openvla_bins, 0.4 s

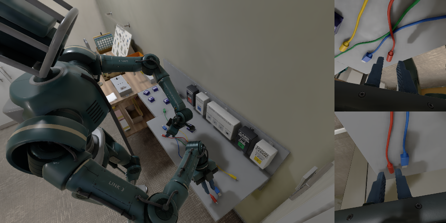R 183 334 730, 34 89 29, 85 -43 30, 20. L 8 122 967, -36 49 79, -40 69 -61, 27. Base. Camera 821, -11 -70 -71

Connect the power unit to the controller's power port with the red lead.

139 154 131 130 131 129 46 114 139 149 126 127 126 62 128 128 128
